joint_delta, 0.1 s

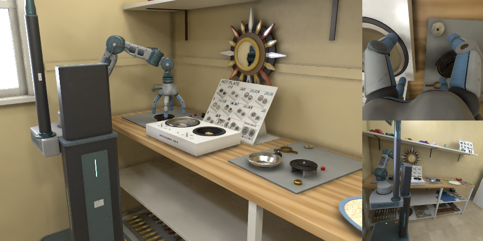R joints 70 54 21 98 0 61 -80, -99 -487 103, 0 0 -100, 73 -68 0, 151, tips 0 -85 158, 85 0 158, 0 85 158, -85 0 158. Torso joints 587. Base. Camera -1585 477 505, 79 -56 -25, -58 -82 -2

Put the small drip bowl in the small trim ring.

R501500501499499501500501t500500500i500500500m500500500r500500500 B468500499
